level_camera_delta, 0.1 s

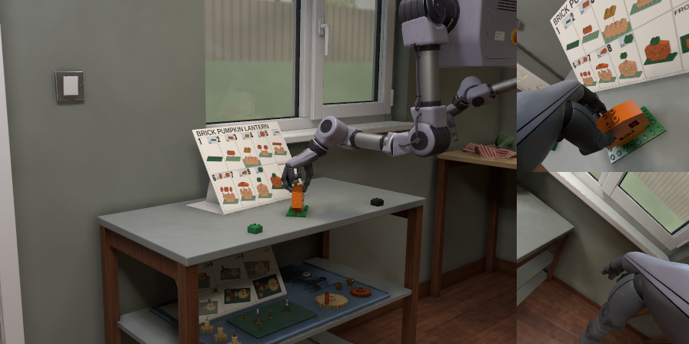R 732 279 2282, 0 100 0, -64 0 77, 96, tips 15 -12 123, 26 105 124, 5 106 125, -16 106 122, -40 102 103. L 128 392 1826, -2 100 1, 98 2 -18, 25, tips 15 -27 124, 22 -66 125, 5 -66 125, -12 -43 56, -28 -40 51. Base. Camera 477, 0 18 98, 100 0 0

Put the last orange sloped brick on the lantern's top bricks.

R501500499500500500500 L505513496499500498485t505459481i498523492m500521491r500501501l500500500 B500500500
